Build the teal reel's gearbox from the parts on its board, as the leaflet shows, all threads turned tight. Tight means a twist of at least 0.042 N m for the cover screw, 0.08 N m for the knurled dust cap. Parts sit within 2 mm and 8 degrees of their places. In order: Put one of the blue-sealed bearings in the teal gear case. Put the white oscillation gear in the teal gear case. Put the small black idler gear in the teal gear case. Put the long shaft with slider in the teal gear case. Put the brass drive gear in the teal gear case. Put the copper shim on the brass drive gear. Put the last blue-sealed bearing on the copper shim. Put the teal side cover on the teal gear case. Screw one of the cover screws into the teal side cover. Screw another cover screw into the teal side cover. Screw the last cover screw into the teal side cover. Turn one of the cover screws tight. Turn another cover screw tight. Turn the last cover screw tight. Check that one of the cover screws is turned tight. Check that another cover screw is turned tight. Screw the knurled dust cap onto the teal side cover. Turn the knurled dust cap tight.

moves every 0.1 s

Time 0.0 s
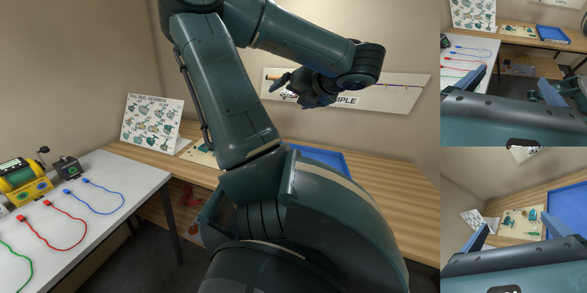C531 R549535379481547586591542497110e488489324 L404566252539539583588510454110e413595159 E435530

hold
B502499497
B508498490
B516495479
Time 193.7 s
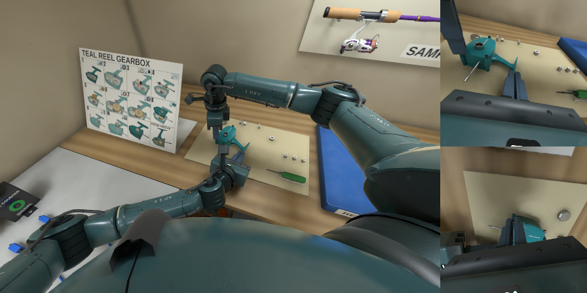C548 R498611360500600500503500600005e568558332 L520615345543534584589500455002e427592271 E480549

R501503500500559500500
R501503499500559500500
R501503499500560500500
R500503499500560500500
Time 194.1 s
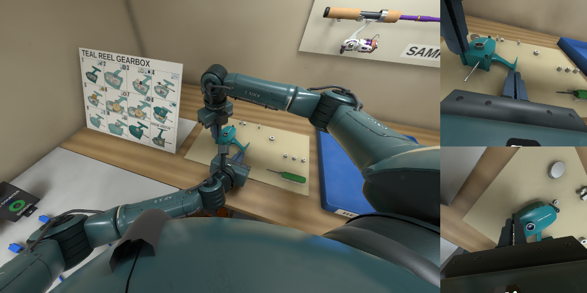C549 R498611360500600500584500554005e568560331 L520615345543534584589500455002e427592271 E480549

R500503499500559500500
R500503499500559500500
R500503499500559500500e498513496
R500503499500559500500
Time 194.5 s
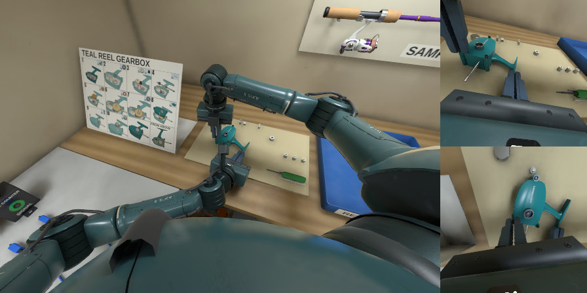C548 R499611360500600500596500471005e567564330 L520615345543534584589500455002e427592271 E480549

R500503499500559500500
R499503499500559500500
R499503499500559501500
R499503499500560501500
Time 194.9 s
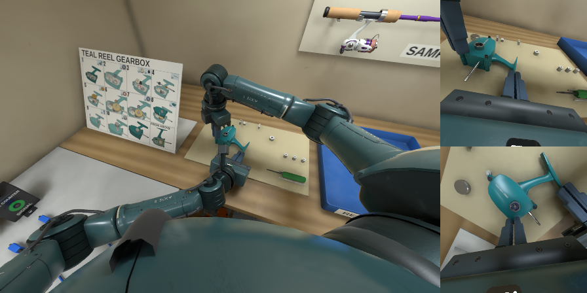C548 R499611360500600500540500409005e566568329 L520615345543534584589500455002e427592271 E480549

R499503499500556500510
R499503499500535500507
R499503499500514500500
hold
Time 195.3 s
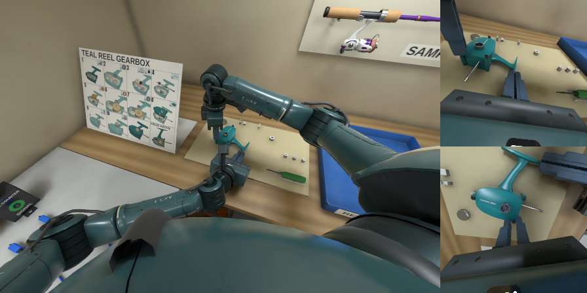C549 R499611360501600500499500400012e565570328 L520615345543534584589500455002e427592271 E480549

hold
hold
R499503499499476501500
R499503499499452501500
R500503500500442500500
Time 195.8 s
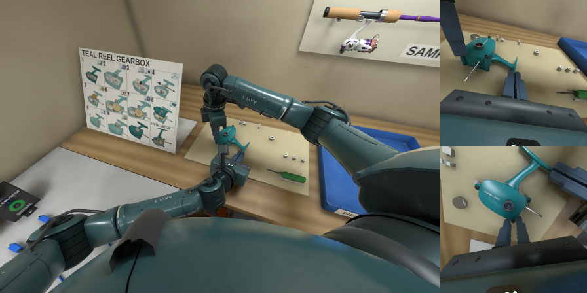C548 R498611360500600500532500405013e565568329 L520615345543534584589500455002e427592272 E480549

R502503501500441499500
R502503502500442499500
R502503502500441500500
R502503502500441500500
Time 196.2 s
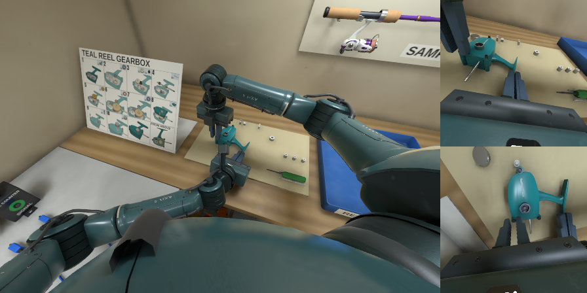C548 R498611360500600499588499453012e566565330 L520615345543534584589500455002e427592272 E480549

R501503501500441500500
R501503501500441500500
R501503501500442500500
R501503501500441500500
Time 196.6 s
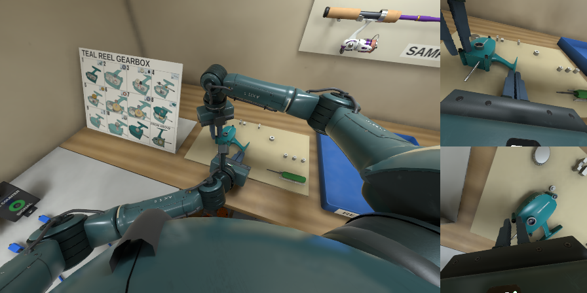C548 R498611360500600500589500546012e567561331 L520615345543534584589500455002e427592272 E480549

R500503501500441500500
R499503500500441500500
R499503500500441500500
R499503500499441500500
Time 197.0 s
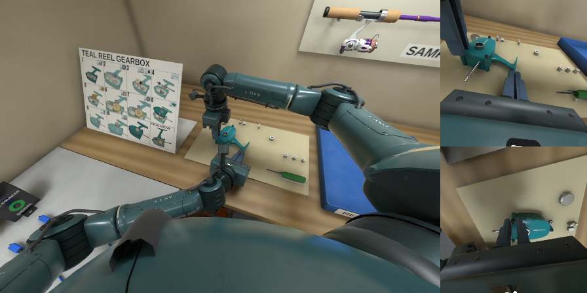C548 R499611360501600500533500594012e568558332 L520615345542534584589500455002e427592272 E480549

R499503500499441500500
R500503501500441500500
R501503501500441500500
R502503501500441500500
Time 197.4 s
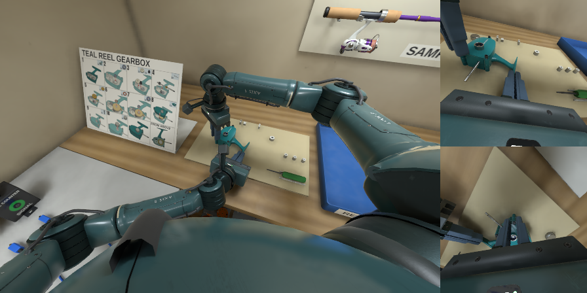C548 R498611360500600500441500580013e568556332 L520615345543534584589500455002e427592272 E480549

R502503502500442500500
R502503502500442500500
R502503503500441500500
R501503503501441500500
